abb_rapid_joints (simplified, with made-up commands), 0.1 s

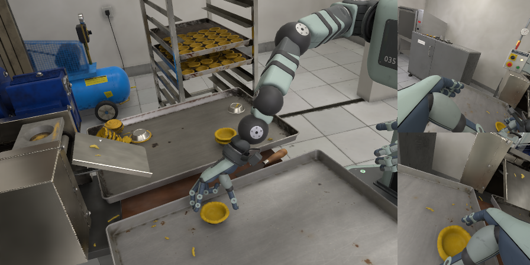R joints 95 -6 50 45 41 8 12, 709 -8 42, 23 37 -90, 85 -52 0, 81, tips 13 -8 104, 20 84 106, 6 88 106, -8 34 55. L joints 147 84 36 144 24 40 6, 480 209 256, 58 -73 -37, -79 -61 -4, 81, tips 13 10 103, 18 -89 104, 3 -89 105, -11 -90 102. Torso joints 472. Camera 956 505 606, -34 -77 -53, -88 46 -10
T_ROB_R: MoveAbsJ [95.1,-6.0,50.2,45.0,40.8,7.9,12.2], v10, fine, tool0;
T_ROB_R: g_MoveTo 80.6;
T_ROB_R: Set_thumb [12.8,-8.5,103.7];
T_ROB_R: Set_index [19.8,83.6,106.0];
T_ROB_R: Set_middle [5.5,87.7,105.6];
T_ROB_R: Set_ring [-8.3,33.6,55.4];
T_ROB_L: MoveAbsJ [147.3,84.3,35.8,144.1,23.6,40.3,5.5], v10, fine, tool0;
T_ROB_L: g_MoveTo 80.6;
T_ROB_L: Set_thumb [12.6,10.3,103.3];
T_ROB_L: Set_index [17.8,-89.0,104.3];
T_ROB_L: Set_middle [3.4,-89.5,105.3];
T_ROB_L: Set_ring [-10.6,-90.1,102.1];
Set_torso [472.4];

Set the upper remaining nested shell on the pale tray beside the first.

T_ROB_R: MoveAbsJ [101.7,-0.6,52.6,56.9,45.2,10.9,16.4], v500, fine, tool0;
T_ROB_R: Set_thumb [12.8,-8.1,104.2];
T_ROB_R: Set_index [20.3,86.9,104.7];
T_ROB_R: Set_ring [-8.3,33.6,55.5];
T_ROB_L: MoveAbsJ [147.3,84.1,35.8,144.1,23.6,40.4,5.7], v10, fine, tool0;
